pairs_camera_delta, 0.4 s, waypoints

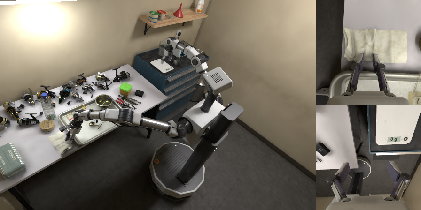R 74 -412 1777, -20 69 70, 70 -40 59, 96. L -608 240 1260, -50 80 33, -70 -60 39, 24. Camera 1940, 21 -69 -70

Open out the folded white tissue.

R: position x=+1 y=+0 z=+0 | L: position x=+31 y=-7 z=-38 rotation rx=+2.7 ry=+2.2 rz=-1.3 grip=+4
